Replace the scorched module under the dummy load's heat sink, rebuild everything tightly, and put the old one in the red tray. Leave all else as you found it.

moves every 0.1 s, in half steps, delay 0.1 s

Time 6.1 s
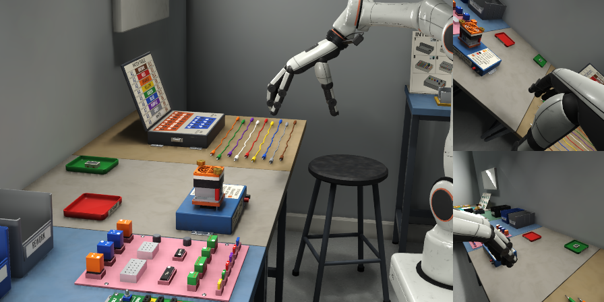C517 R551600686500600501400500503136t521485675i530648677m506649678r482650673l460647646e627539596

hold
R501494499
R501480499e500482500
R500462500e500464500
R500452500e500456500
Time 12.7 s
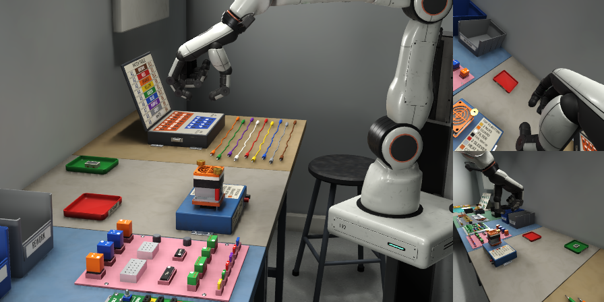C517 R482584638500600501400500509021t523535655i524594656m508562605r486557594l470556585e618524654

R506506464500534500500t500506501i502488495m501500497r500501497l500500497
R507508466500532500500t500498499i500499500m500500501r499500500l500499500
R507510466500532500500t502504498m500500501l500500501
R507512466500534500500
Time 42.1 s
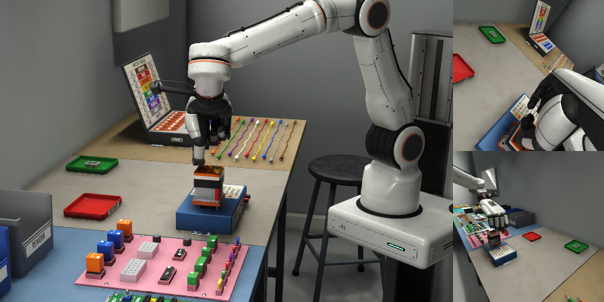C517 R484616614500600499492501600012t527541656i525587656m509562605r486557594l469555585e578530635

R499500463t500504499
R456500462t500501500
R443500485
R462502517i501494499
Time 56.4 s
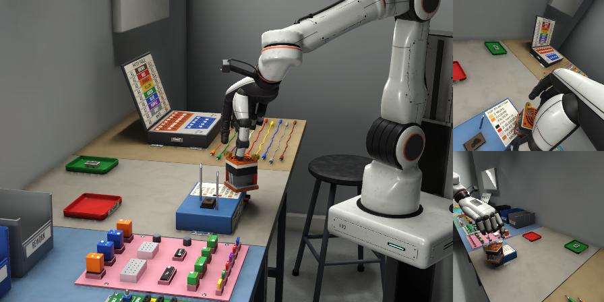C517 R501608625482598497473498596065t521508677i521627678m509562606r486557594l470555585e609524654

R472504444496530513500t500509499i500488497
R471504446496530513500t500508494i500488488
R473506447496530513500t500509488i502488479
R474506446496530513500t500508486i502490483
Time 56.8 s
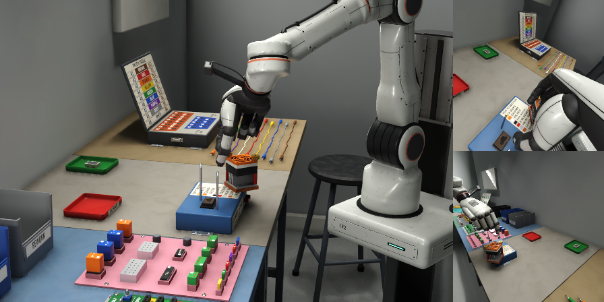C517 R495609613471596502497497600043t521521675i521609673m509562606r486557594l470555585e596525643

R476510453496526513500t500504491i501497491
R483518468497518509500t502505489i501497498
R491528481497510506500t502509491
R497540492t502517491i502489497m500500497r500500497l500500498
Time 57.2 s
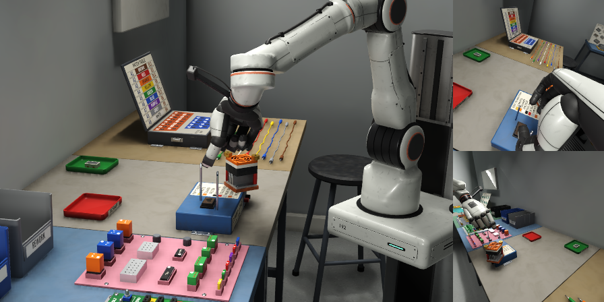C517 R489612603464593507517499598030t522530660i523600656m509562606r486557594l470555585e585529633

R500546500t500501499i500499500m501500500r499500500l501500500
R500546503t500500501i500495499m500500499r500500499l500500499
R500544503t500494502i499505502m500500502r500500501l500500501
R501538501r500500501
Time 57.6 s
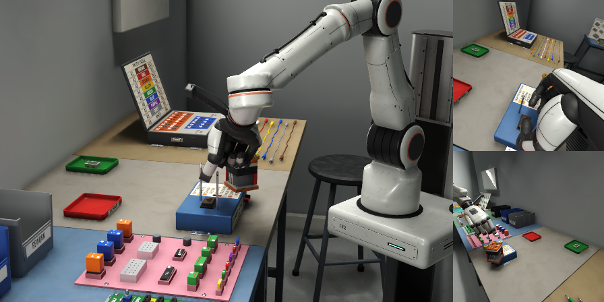C517 R488622602463593507519500598019t523537654i524595655m509562605r486557593l470555584e582530630

R503524503m500500501
R501510501500500500500t500499500
hold
R501498501
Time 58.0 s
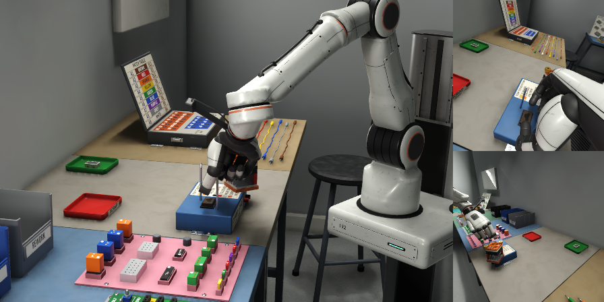C517 R488628602463593507519500598023t524535655i524598657m509562606r486557594l469555584e581531629

hold
hold
hold
R502498504
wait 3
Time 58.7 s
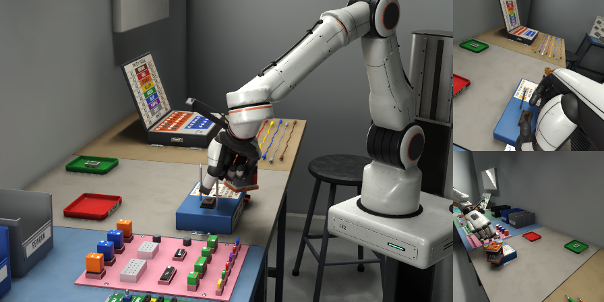C517 R488627602463593507519500598023t524535655i524598657m509562606r486557594l469555584e581531629

R500508506
R500520511
R501534514
R500540511
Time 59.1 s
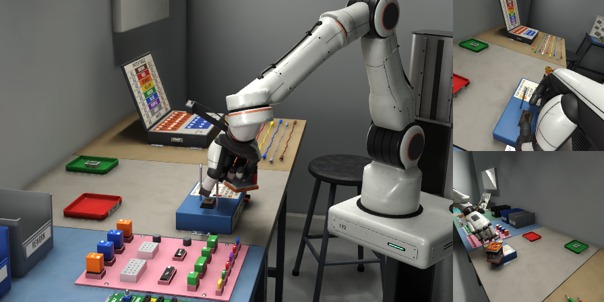C517 R488630603463593507519500598023t524535655i524598657m509562606r486557594l469555584e580531629

R500534508
R502520504t500504500i500497500
R501510501t501506500i501495500
R501504501i501495500
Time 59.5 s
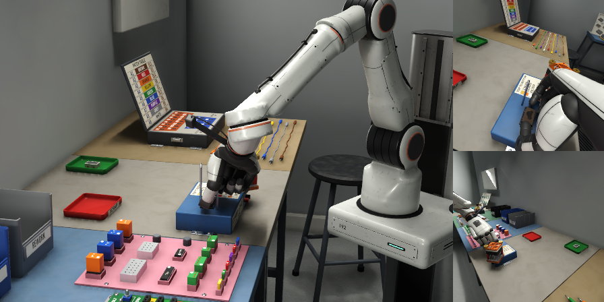C517 R488637605463593507519500598022t524536655i524598657m509562606r486557594l469555585e579532628

R501500501i500495500
Rt500497500i500499500
Rt499500499i500497499m500500499r500500499l501500499
Rt500501499i501497498m500500496r500500496l501501497
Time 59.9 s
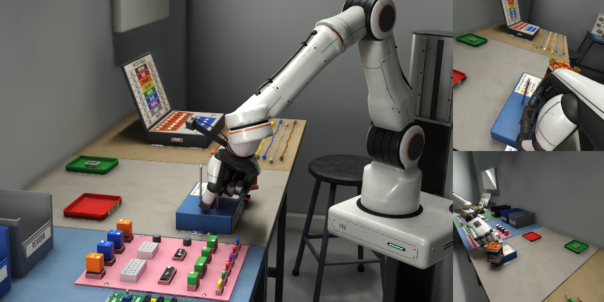C517 R488638605463593507519500598016t524539655i524593657m509562606r486557594l469555585e578532627

Rt500502499m500499495r500500496l501501496
Rt500503499i500496499m500500495r500500496l501500496
Rt500504499i500495499m500500496r500501496l500501497
Rt500505499m500500496r500501496l500501497
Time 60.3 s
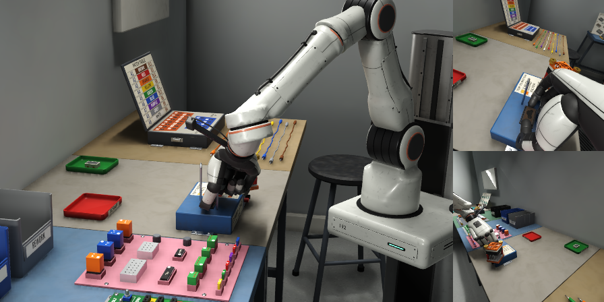C517 R488638605463593507519500598016t524539654i525592656m509561600r486557590l470556581e578532627

R501496501i501494498m500500496r500501496l500501497
R501484501t501506498m500500496r500501497l500501497
R500464500t501507497i501492497m500501496r500501497l500501497
R500432500t501508497m500501497r500501497l500501497
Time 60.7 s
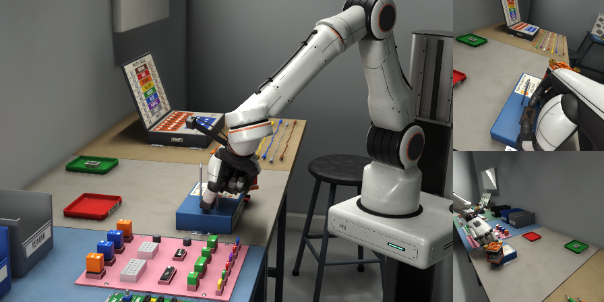C517 R488637605463593507519500598016t524539655i524592657m509561595r486558585l469558577e579532628

R499408501m500501497r500501497
R497398503
R488402508m500501497r499502498l501501499
R456432522
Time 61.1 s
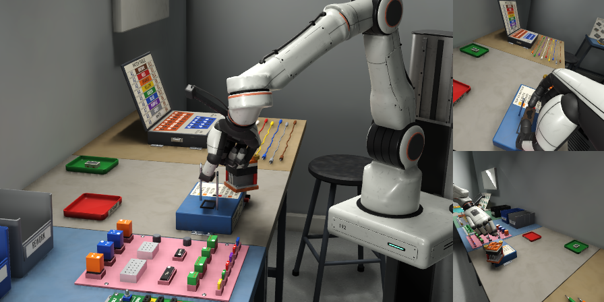C517 R488618605463593507519500598017t524539655i524592657m509563591r486559581l469559574e584529632

R424468535
R408502543
R410526542
R418550538
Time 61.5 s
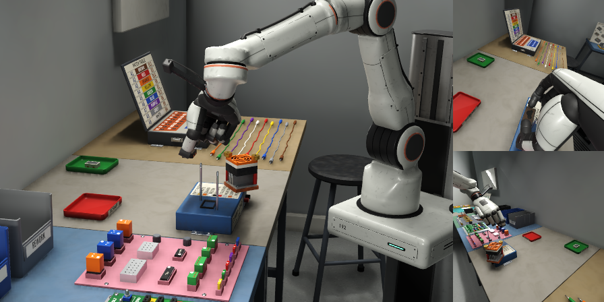C517 R474610611464593507519500598017t524539655i524592657m509563589r486560580l469560573e578531632

R428568534
R436580531
R443584526
R451584523
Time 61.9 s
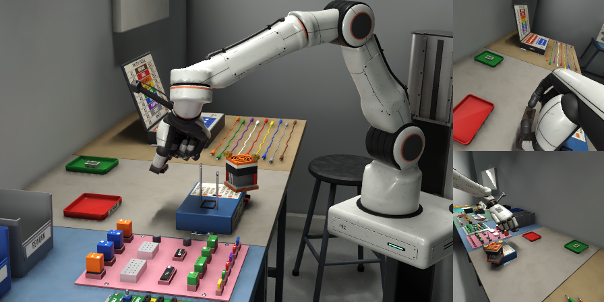C517 R458624619464593507519500598017t524539655i524592657m509563589r486560580l469560573e565537629

R460582520
R475576515
R490568507
R500548503
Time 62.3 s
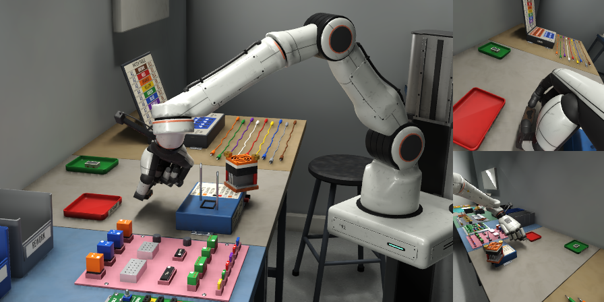C517 R448642623464593507519500598017t524539655i524592657m509563589r486560580l469560573e556544627

R501528501
R501512501
Rt500506498i501494498m500501500r500501499l500500499
Rt500507498
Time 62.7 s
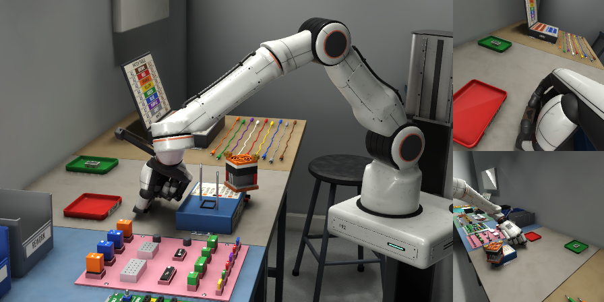C517 R448649623463593507519500598017t524539655i524592656m509563589r486560580l469560573e554546626

Rt500508497i501493498
Rt500506498i501494498
Rt500502499i500498499
R503500500t500499500i500501500
R503498500t500498500
R501494501t500497500i500503500
R501480501t500497500
R502462504500498500500t499497500i499505500m500498505r500498503l501498503
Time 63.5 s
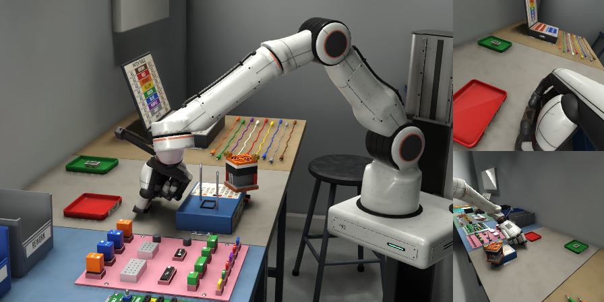C517 R448648623463593507519500598021t524537655i524594656m509564589r486561580l469560572e554546626

R494448516500492500500m500498510r500499505l500498505
R484442532500486500500m500497511r500496506l501497508
R475460550499476499500i500501500m500500509r500498508l501498506
R467482565500468500500t500501500m500500506r500500505l500501504
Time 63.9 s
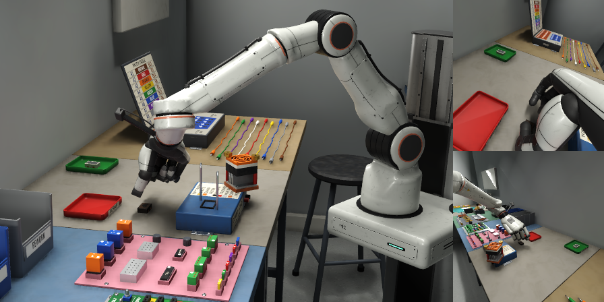C517 R446637628463593504511500599024t523534655i524598656m509561600r486558586l469556579e557542630

R463496572500464500500t500501500r500501505l501500502
R463498572499464501500m500500502r500500503l501499504
R463496575499464501500r500500503
R463496575500462503500m500500501r500499502
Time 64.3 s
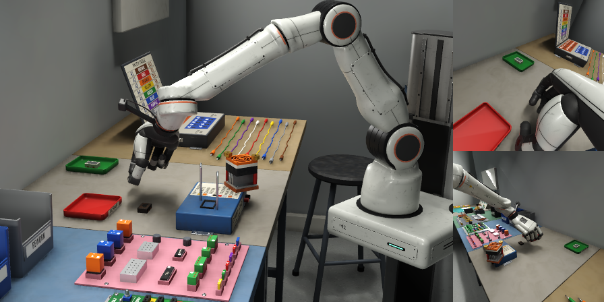C517 R437637643464593493483501599024t523535655i524598656m509562605r486558592l470556584e561537639

R463496572500462503500
R463498572500464503500
R460498572499464501500
R462498571499464501500
